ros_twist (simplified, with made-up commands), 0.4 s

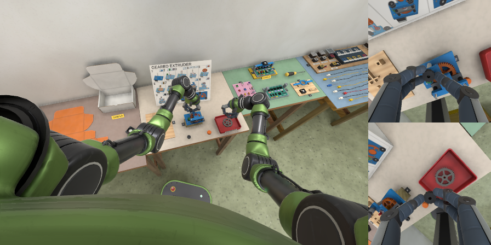R 620 -144 133, 5 20 -98, -23 -95 -21, 16, tips 0 -18 145, 12 15 146, -12 15 146. L 609 84 118, 0 3 -100, -8 -100 -3, 16, tips 0 17 144, 12 -15 146, -12 -16 146. Base. Head 13 63. Camera 96 13 962, 44 10 -89, 22 -98 0

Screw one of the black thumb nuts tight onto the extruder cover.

right_twist: {linear: {x: 0.001, y: 0.000, z: -0.001}, angular: {x: 0.00, y: 0.00, z: 0.00}}
right_gripper: {position: 0.001}
right_thumb: {thumb_x: 0.000, thumb_y: 0.000, thumb_z: 0.000}
right_index: {index_x: 0.000, index_y: 0.000, index_z: 0.000}
right_middle: {middle_x: 0.000, middle_y: 0.000, middle_z: 0.000}
left_twist: {linear: {x: -0.001, y: 0.001, z: -0.001}, angular: {x: -0.01, y: 0.01, z: -2.00}}
left_gripper: {position: 0.000}
left_thumb: {thumb_x: 0.000, thumb_y: -0.006, thumb_z: -0.002}
left_index: {index_x: 0.000, index_y: 0.003, index_z: -0.002}
left_middle: {middle_x: 0.000, middle_y: 0.003, middle_z: -0.002}
cmd_vel: {linear: {x: 0.000, y: 0.000}, angular: {z: 0.000}}
head: {pan: 0.00, tilt: 0.00}
